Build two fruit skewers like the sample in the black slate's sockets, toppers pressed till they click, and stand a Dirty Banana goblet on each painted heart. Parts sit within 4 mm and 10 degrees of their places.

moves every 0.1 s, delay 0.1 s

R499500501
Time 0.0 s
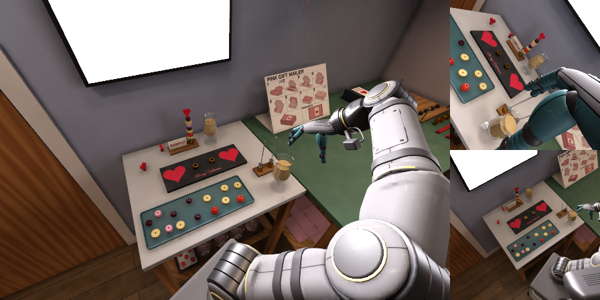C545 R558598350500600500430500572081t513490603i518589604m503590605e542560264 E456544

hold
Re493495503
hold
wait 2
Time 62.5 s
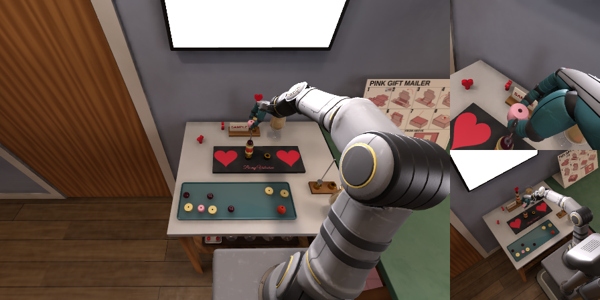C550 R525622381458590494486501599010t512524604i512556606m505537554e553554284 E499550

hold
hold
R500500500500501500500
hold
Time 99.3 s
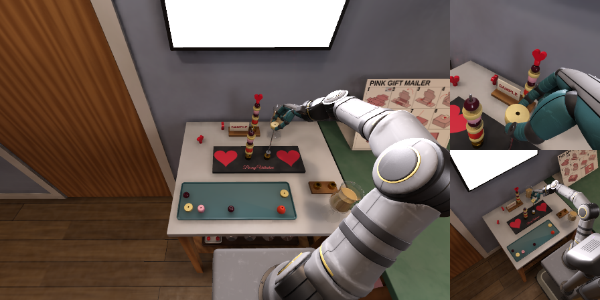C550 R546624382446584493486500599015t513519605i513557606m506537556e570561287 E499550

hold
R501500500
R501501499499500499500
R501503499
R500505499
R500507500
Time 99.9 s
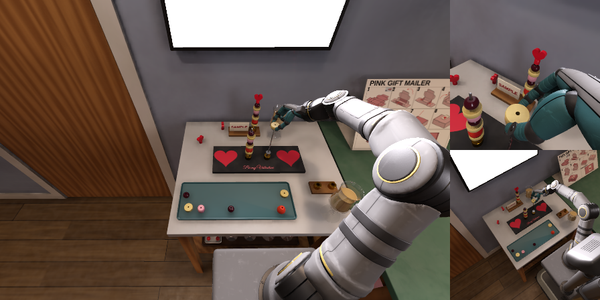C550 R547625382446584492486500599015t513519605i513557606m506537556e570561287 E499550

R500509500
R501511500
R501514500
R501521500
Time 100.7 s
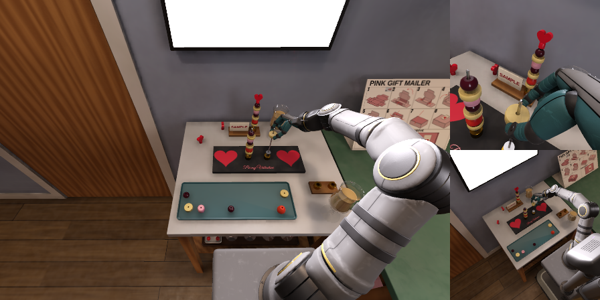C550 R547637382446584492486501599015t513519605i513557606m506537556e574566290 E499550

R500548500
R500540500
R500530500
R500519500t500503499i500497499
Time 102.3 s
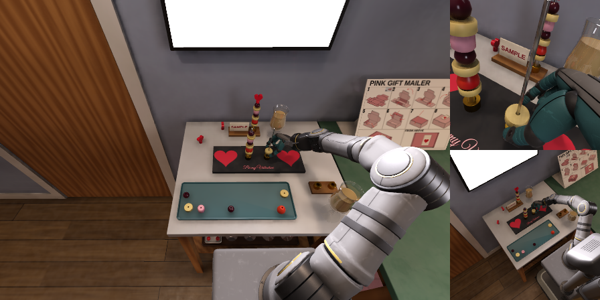C550 R547659382446584492486501599024t512514605i513565606m506537562e581577296 E499550

R531497497501493500500
R531498490500488499500
R527498480500483499500
R521499473501481498500
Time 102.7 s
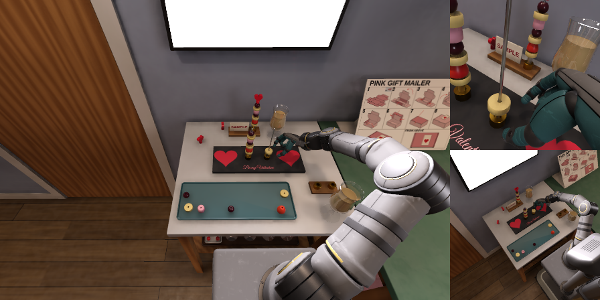C550 R556658381447584489479500598026t512513605i513566605m506537562e584579295 E499550

R513499472501480498500
R505499474501480498500
R497499473500478498500
R493499469501477498500
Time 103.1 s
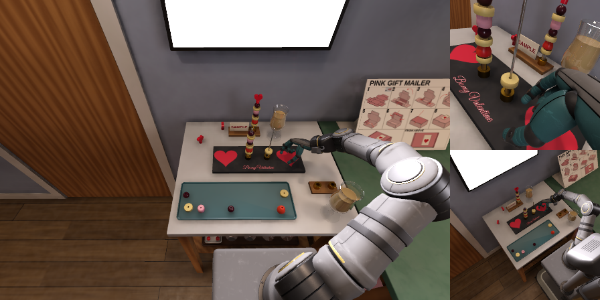C549 R561658372453586479457499590026t512513605i513566605m506537562e586580293 E499550

R491499466501477498500
R490498465501477498500
R490499464501476498500
R490499464501476498500
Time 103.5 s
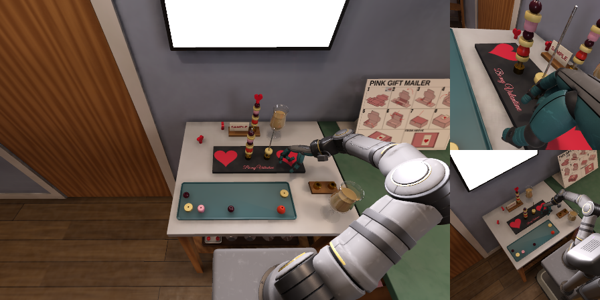C550 R559658360463587469435499576026t512513605i513566605m506537562e586578291 E499550

R490499464502476498500
R489498464502476499500
R489499463502477499500
R490499464501477499500
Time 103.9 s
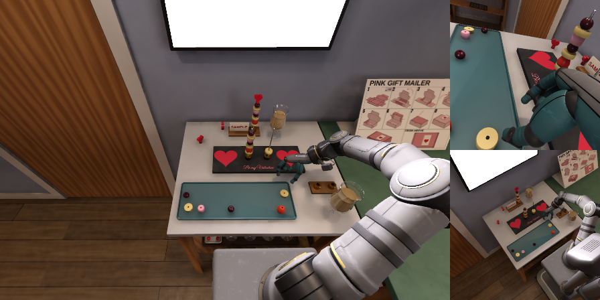C550 R556658347475589462416499554026t512513605i513566605m506537562e585575288 E499550

R490499466501477499500
R492500470502478499500
R493503475502481499500
R494507481501486500500
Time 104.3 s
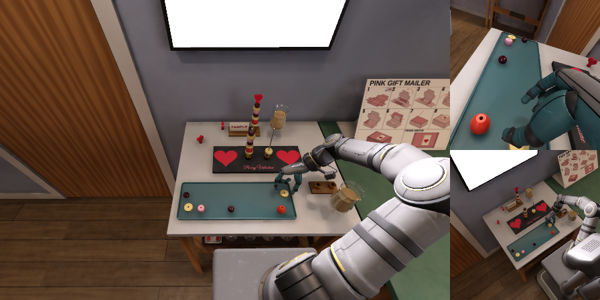C550 R553658335487590459404500529026t512513605i513566605m506537562e584571286 E499550

R496513487500491500500
R497518492
R499515496
hold
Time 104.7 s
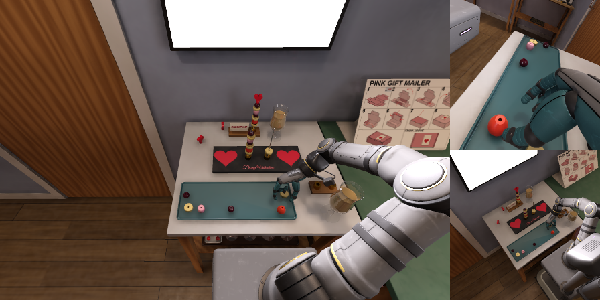C549 R552662329493591458401500516026t512513605i513566605m506537562e584572286 E499550

hold
hold
R500506497500499499500
R500513494
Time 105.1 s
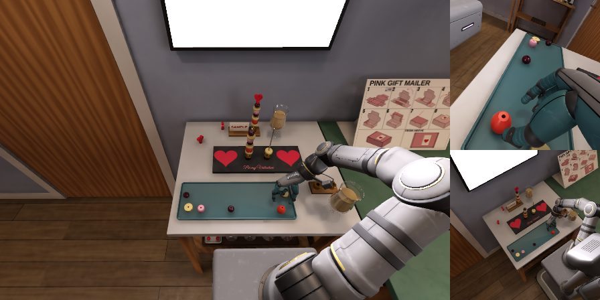C550 R552664329493591458401500516026t512513605i513566605m506537562e584573287 E499550

R499518491
R499518491t501503500i500497500
R499514493
R499511495t501508499i501493500m500500498
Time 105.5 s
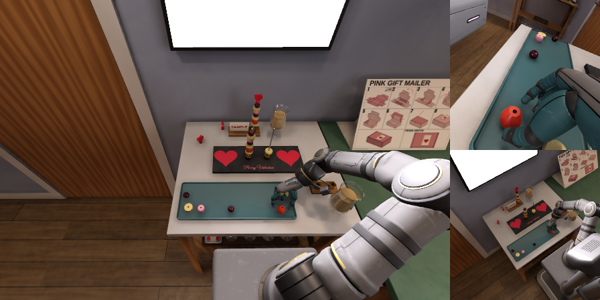C550 R551669326494591458401500515024t512514605i513565605m506537562e585574288 E499550

Rt500501500i500499500m499500500
Rt500505499i500496499
Rt500498500i500501500m500500501
Rt500501500i500498500
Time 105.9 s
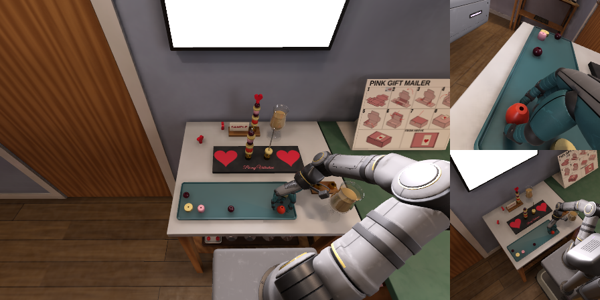C550 R551672325494591458401500515018t513518604i513561605m505537562e586575288 E499550

Rt500503501i500497501
Rt500504500
Rt500505500i500496500
Rt500501500i500499500
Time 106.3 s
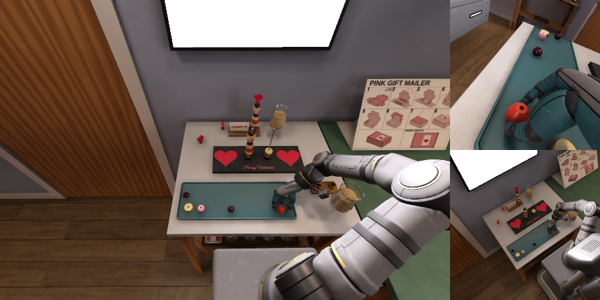C550 R551672325494591458401500515015t513520605i513559606m505537562e586575288 E499550

Rt500505499i500495499m500500499
Rt500507498i500493498m500500497
hold
Rt500507498i501492498m500500497
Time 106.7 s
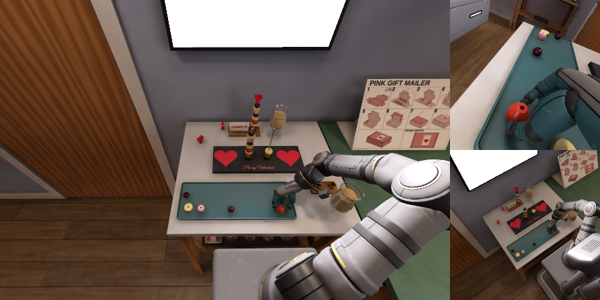C550 R551672325494591458401500515013t513521604i512558605m506537560e586575288 E499550

Rm500500497
hold
Rt501507499m500500497
R500498500
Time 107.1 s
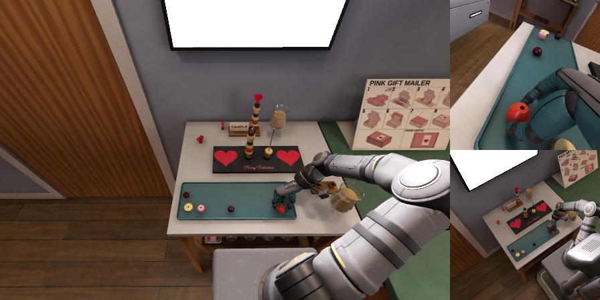C550 R551672325494591458401500515013t512522604i513557605m506537557e586575288 E499550

R500489501
R500477504500502500500m500501498
R500469509500505500500
R499465515500509500500e493485488
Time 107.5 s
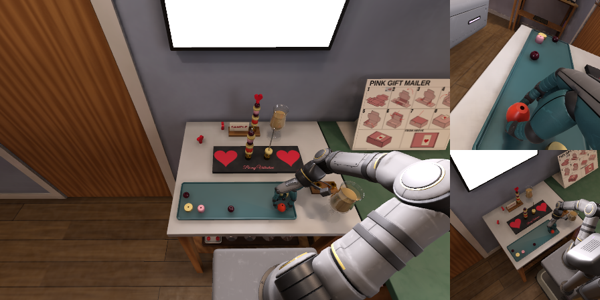C550 R551667326494591459401501516013t513521604i513557605m506537555e585573287 E499550

R499462525500514500500
R498459533500518501500
R497457540500520501500
R497457544500521501500
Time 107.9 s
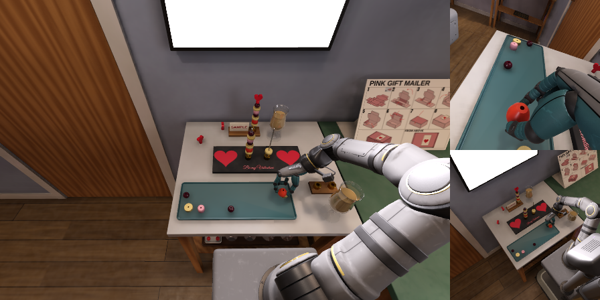C549 R550654334487591460405501533014t513521604i513557605m506538554e582568283 E499550

R497460545500521500500
R497463545500521500500
R497466545500521500500
R497467545500522501500
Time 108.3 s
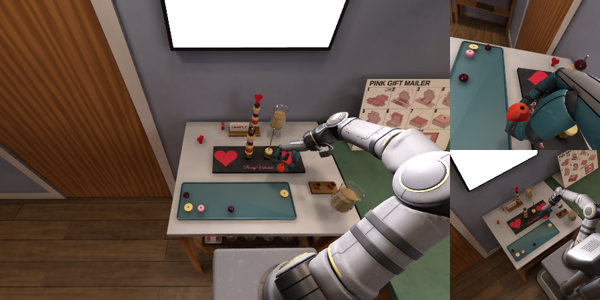C550 R549640350478591465416501555014t513521604i513557605m506538554e578565284 E499550

R497468547500522501500
R496469549501522500500
R496470550501522500500
R496472549501521500500
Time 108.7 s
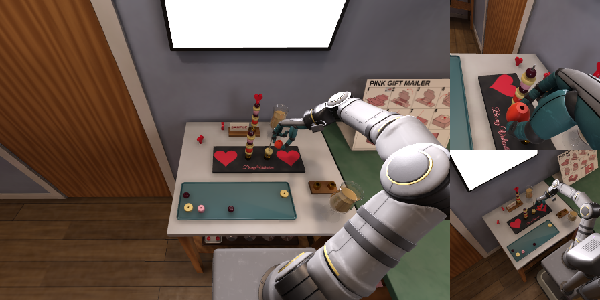C550 R547629367469591472434501575014t513521604i513557605m506538554e575565287 E499550

R497478541501518500500
R498486531500515500500
R499498519
R499506510500505500500
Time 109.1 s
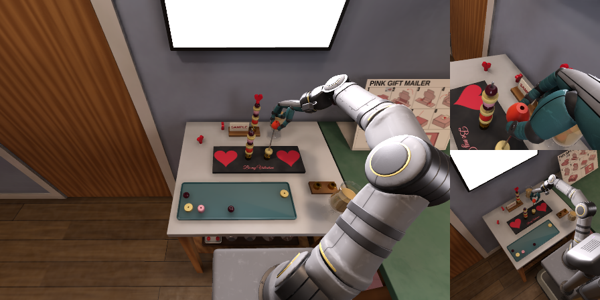C550 R546622380464591479451501587014t513521604i513557605m506538554e571566292 E499550

R499508505
R500505502501501500500
hold
hold
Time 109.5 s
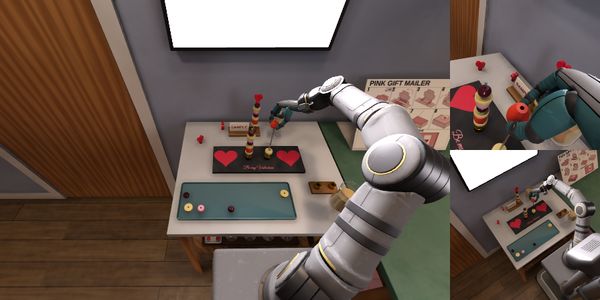C550 R546624382463591480453500588014t513521604i513557605m506538554e571566294 E499550

hold
R501501500
R502502500
R502505499
R502506500
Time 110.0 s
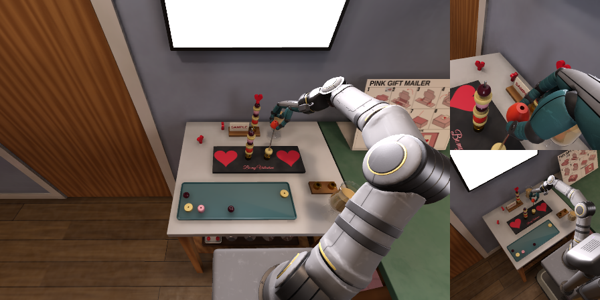C550 R546624382463591480453500588014t513521604i513557605m506538554e572567293 E499550

R501508500
R500510500
R500513500
R500516500
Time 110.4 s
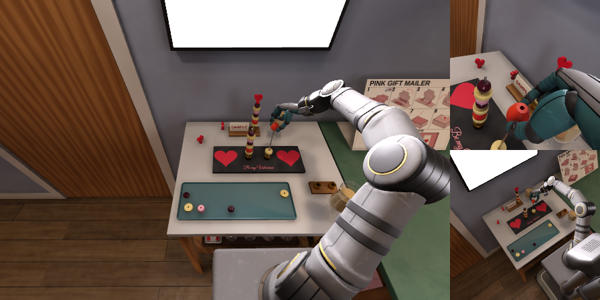C550 R546627382463591480453500588014t513521604i513557605m506538554e572567294 E499550

R500523500
R500532500
R500540500
R500544500
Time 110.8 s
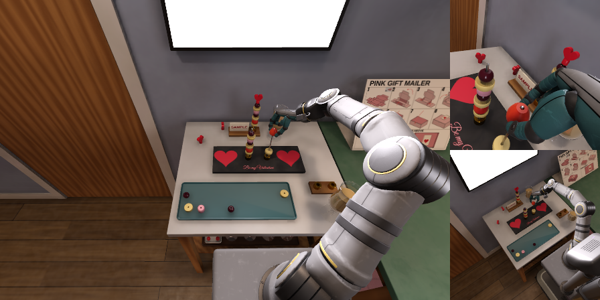C550 R546634382463591480453500588014t513521604i513557605m506538554e574569295 E499550

R500544500
R500540500
R501532500500500500500
R501522500t501505499i501495499
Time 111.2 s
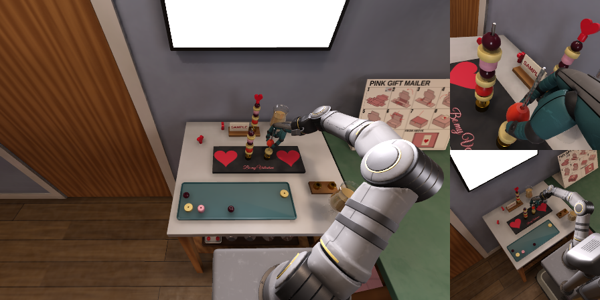C550 R546648382463591480453500588014t513521604i513557605m506538554e577575299 E499550

R500514500t500502500i500498500
R500507500t500499500i500501500
Rt500499500i500501500
Rt500498500i500502500
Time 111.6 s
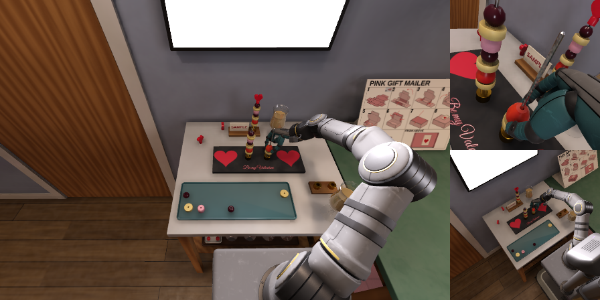C550 R546656382463591480453500588015t513521605i513558605m506538554e579578300 E499550

R500500500t500498500i500502500
Rt500495500i500505500m500500501
Ri500504500m500499504
Rm500500505
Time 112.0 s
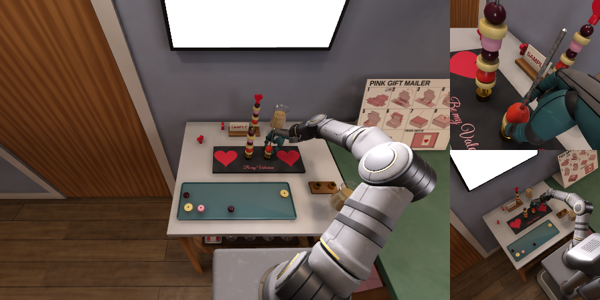C550 R546656382463591480453500588019t513518605i513561605m506538554e579579300 E499550

R502499501m500500505
R511497503t500497500i500502500m500500505
R520494505500499500500
R525487500500496500500i500502500
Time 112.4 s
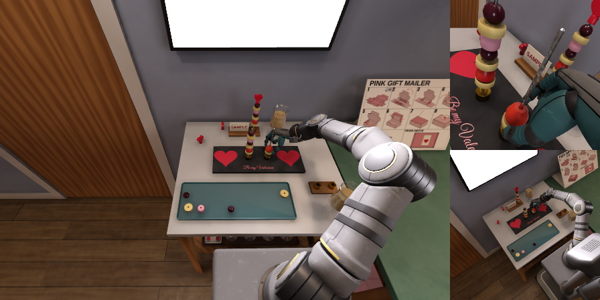C550 R547656383463591480453500588024t512515605i513564605m506537560e579579300 E499550

R524481490500492500500
R519472474500487500500
R513465461500484500500
R505462451499482500500
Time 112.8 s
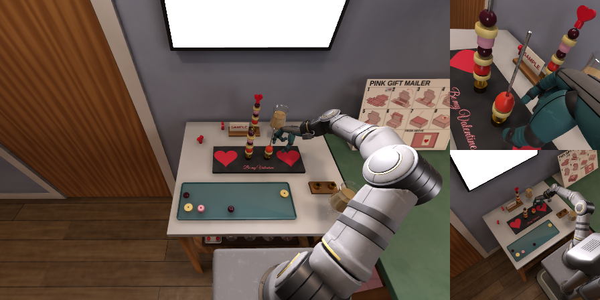C550 R555650380465591478446500584026t512513605i512566605m506537562e580578298 E499550

R497463446499481500500
R487467446499481500500e492472467
R479471448499481501500
R471478452499480501500
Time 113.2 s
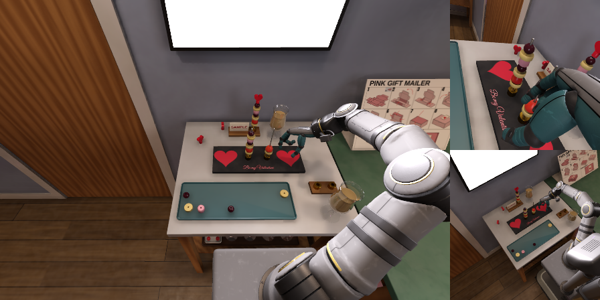C550 R556638362471591471429500571026t512513605i512566605m506537562e579568287 E499550

R465484456499478501500
R458489459499478500500
R451493460499478500500
R445496461499479500500
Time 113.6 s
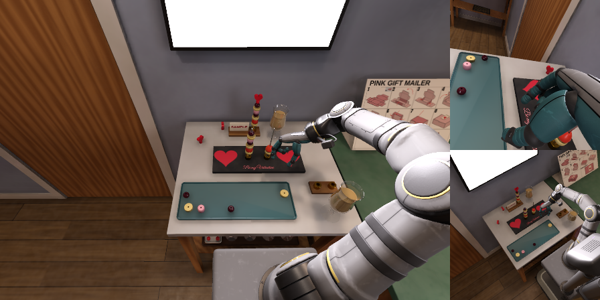C549 R545631346478591464414500552026t512513605i512566605m506537562e574560280 E499550

R443498462499480500500
R442499463499481501500
R442500464499481501500
R441502465499480501500
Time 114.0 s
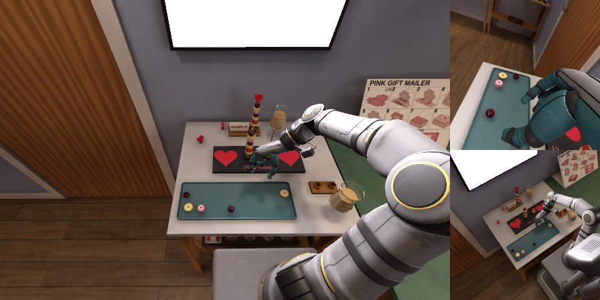C549 R526630333488591460404500530026t512513605i512566605m506537562e565555276 E499550

R441504468500479500500
R443508474500478500500
R445511481500478501500
R446517490500479501500
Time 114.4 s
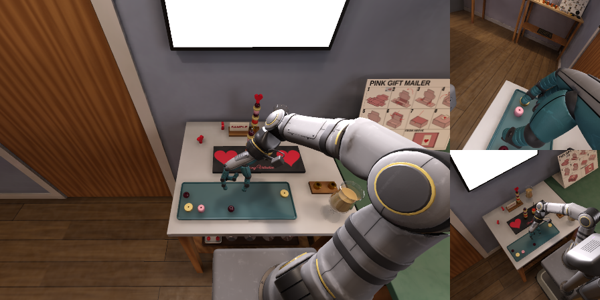C549 R506631321499591458400501505026t512513605i512566605m506537562e559553278 E499550

R445523497500481501500
R444530505500482501500
R445535513500483501500
R450539521501483500500
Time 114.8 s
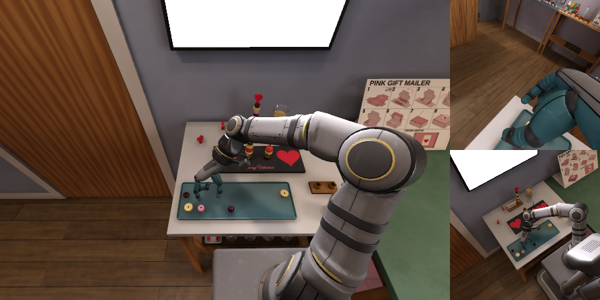C549 R488638319508590458402500480026t512513605i512566605m506537562e557562296 E499550

R455542525501483500500
R464542524501485500500
R473539520501487500500
R484534514501492500500
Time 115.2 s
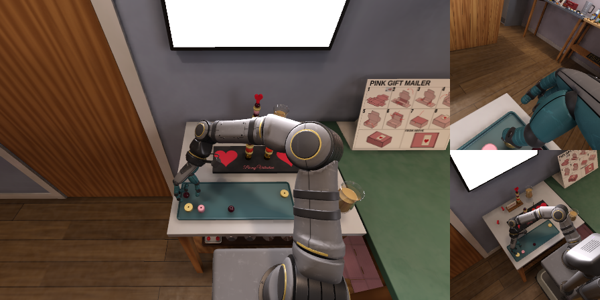C550 R469649326516590460408500461026t512513605i512566605m506537562e541576314 E499550

R492528508
R498518504
hold
hold
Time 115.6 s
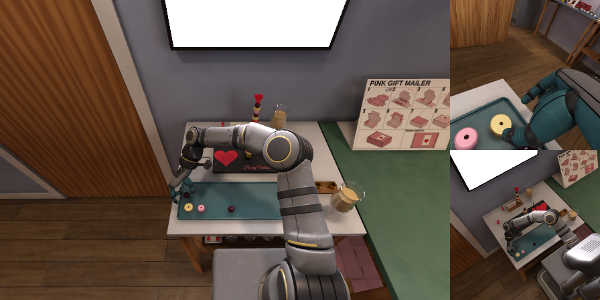C550 R465660329520590462411500454026t512513605i512566605m506537562e534585319 E499550

hold
hold
R502506497
R504513495
R505519493501499501500
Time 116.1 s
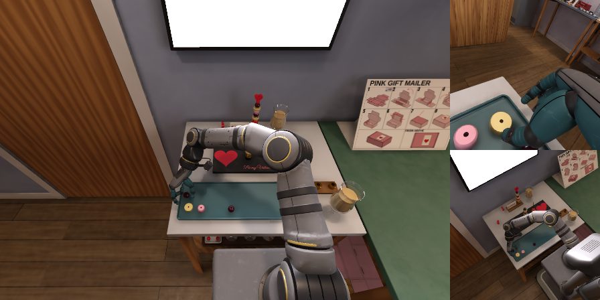C550 R465661330519591462411500455026t512513605i512566605m506537562e535585319 E499550

R505519493t500503500i500497500
R505516493t500504500
R504511495500500500500t501508499i501493499m500500498
R502506497t500501500i500499500m500500501
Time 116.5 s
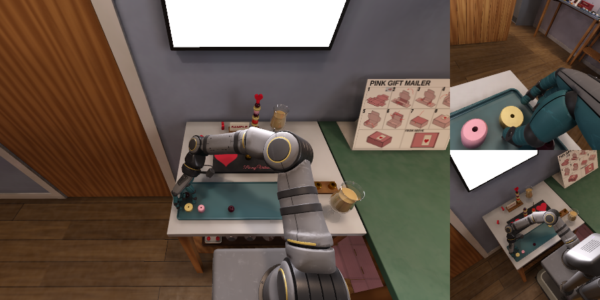C550 R467667327519591463411500454024t512514605i513564605m506537562e536587320 E499550

hold
Rt500498500
R501500500t500502500i500498500
Rt500504500i500495500
